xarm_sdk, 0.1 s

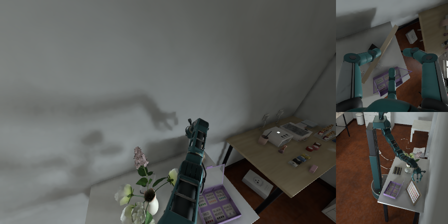R 485 -552 328, 7 -51 -86, -88 -43 19, 60, tips 0 -38 152, 33 19 152, -33 19 152. Base. Head -34 31. Camera 105 -49 918, 71 -47 -52, -55 -83 0
arm.set_servo_cartesian([485.4, -552.5, 327.7, 167.6, -28.6, -57.8])
arm.set_gripper_position(344)
arm.move_thumb(0.0, -38.2, 152.2)
arm.move_index(32.9, 19.0, 152.4)
arm.move_middle(-33.3, 19.2, 152.4)
base.move(0.0, 0.0, 0.0)
head.move(-33.5, 31.3)

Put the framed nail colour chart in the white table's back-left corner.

arm.set_servo_cartesian([485.4, -552.6, 300.8, 167.6, -28.6, -57.8])
arm.set_gripper_position(345)
arm.move_thumb(0.0, -38.4, 152.2)
arm.move_index(33.4, 18.7, 152.5)
arm.move_middle(-33.4, 19.7, 152.5)
